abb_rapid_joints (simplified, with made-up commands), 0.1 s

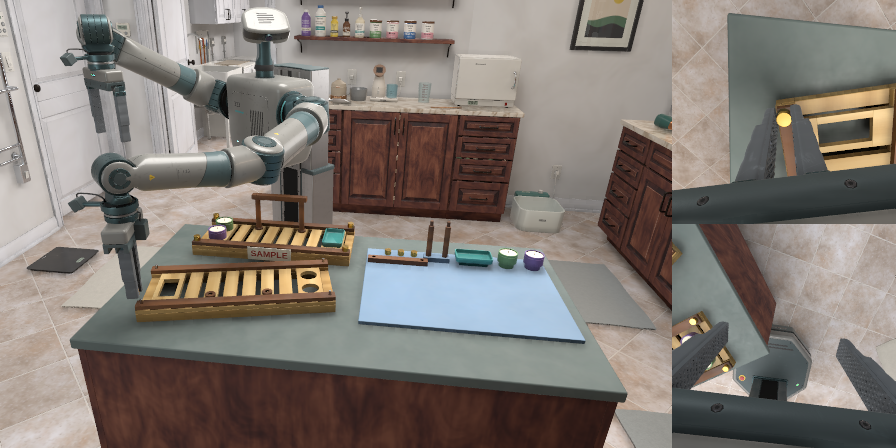R joints 119 12 -95 80 -62 96 -112, 603 1 318, 0 0 -100, 0 -100 0, 128. L joints 86 31 -73 44 76 -97 -31, 793 401 78, 0 0 -100, -67 -74 0, 17. Torso joints 659. Base. Camera 1192 1304 636, -70 -59 -40, -66 75 2
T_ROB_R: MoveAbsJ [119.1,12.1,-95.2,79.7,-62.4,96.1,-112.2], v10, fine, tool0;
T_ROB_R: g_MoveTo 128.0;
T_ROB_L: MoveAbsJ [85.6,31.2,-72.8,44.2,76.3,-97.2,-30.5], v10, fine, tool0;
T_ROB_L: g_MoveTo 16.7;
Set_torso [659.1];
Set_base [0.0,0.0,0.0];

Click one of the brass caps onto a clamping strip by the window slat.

T_ROB_L: MoveAbsJ [85.5,31.5,-72.8,45.0,76.4,-97.3,-30.1], v40, fine, tool0;
T_ROB_L: g_MoveTo 0.0;
